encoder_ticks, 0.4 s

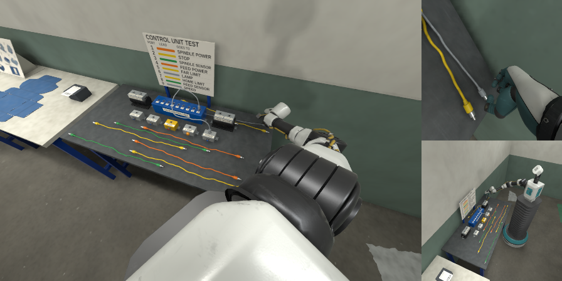R joints -14 58 63 33 -33 32, 282 -743 39, -13 -16 -98, 79 -62 0, 10, tips 17 29 106, 18 65 108, 6 43 74, -10 40 66, -22 39 60. Torso joints 438. Base. Head -40 55. Camera 45 -54 730, 44 -37 -82, -65 -76 0
1889,2707,2765,2428,1678,2416,10,17,29,106,18,65,108,6,43,74,-10,40,66,-22,39,60,438,0,0,2048,1587,2673

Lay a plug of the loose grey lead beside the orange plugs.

1901,2695,2757,2413,1674,2421,11,17,28,106,18,65,108,6,44,74,-10,40,66,-21,39,60,438,0,0,2048,1589,2673
